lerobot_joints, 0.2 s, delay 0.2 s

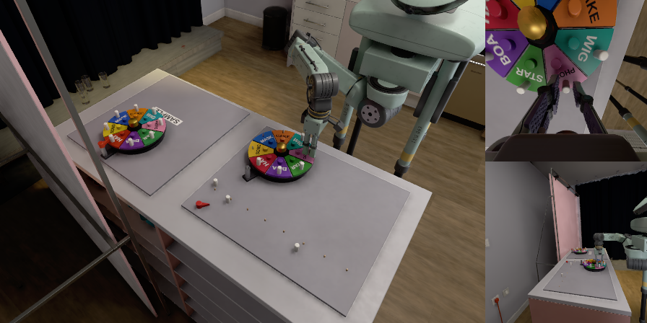R joints 101 104 -60 140 122 -98 130, 464 -118 82, 0 0 -100, -100 -8 0, 24. Torso joints 600. Base. Camera 1236 188 855, -55 -42 -72, -60 80 -1
{"j1.pos": 101.0, "j2.pos": 103.9, "j3.pos": -60.1, "j4.pos": 139.5, "j5.pos": 122.0, "j6.pos": -97.6, "j7.pos": 129.7, "grip.pos": 20, "t1.pos": 600.0, "forward.pos": 0.0, "left.pos": 0.0, "turn_left.pos": 0.0}

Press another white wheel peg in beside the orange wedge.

{"j1.pos": 99.6, "j2.pos": 105.5, "j3.pos": -58.0, "j4.pos": 136.8, "j5.pos": 124.3, "j6.pos": -98.9, "j7.pos": 129.7, "grip.pos": 20, "t1.pos": 600.0, "forward.pos": 0.0, "left.pos": -0.2, "turn_left.pos": 0.0}
